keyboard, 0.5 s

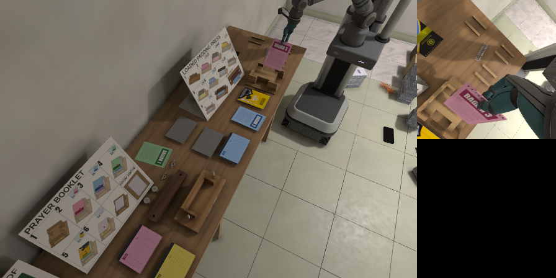R 406 907 1262, -39 71 -59, 36 71 61, 0, tips 13 34 105, 18 44 106, 3 45 105. Base. Camera 1097, 0 82 57, 100 0 0

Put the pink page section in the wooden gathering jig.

B 93 121 -12.9
